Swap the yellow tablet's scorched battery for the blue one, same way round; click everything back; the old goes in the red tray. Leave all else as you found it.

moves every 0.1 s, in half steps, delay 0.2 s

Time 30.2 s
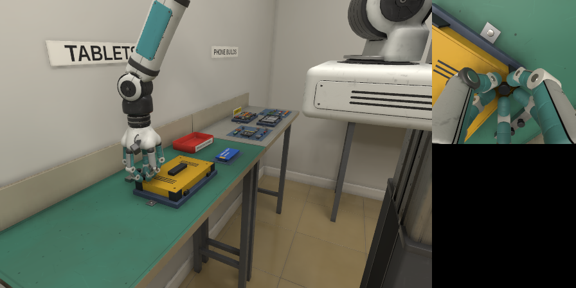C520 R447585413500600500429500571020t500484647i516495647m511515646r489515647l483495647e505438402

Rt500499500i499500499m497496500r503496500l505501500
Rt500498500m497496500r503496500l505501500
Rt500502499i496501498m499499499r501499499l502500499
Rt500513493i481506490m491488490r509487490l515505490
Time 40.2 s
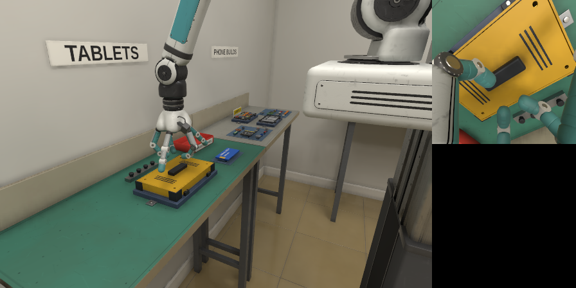C520 R469576428500600500411500546032t500476630i613464630m514519631r486519631l388464630e516424411

hold
R503504500i503499497
R503512500i501500499
R503524500r499500500
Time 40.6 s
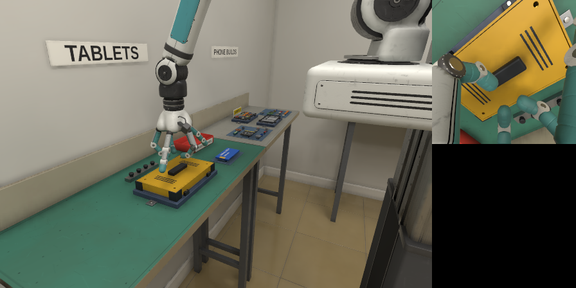C520 R469576428500600500411500546035t500475632i612463629m515521632r486521632l387463629e516425411

R504534501
R504536501
R502528501
R502520501
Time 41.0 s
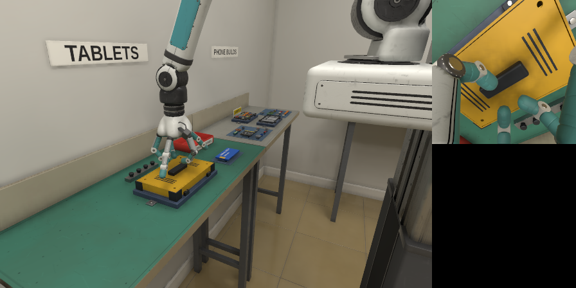C520 R469582428500600500411500546036t500474632i613463629m515521633r485521633l387464629e513430412

R502514501
R503510500t500503500m498497500r502497500
R502506501t500505500m497496500r503496500
Rm497496500r503496500
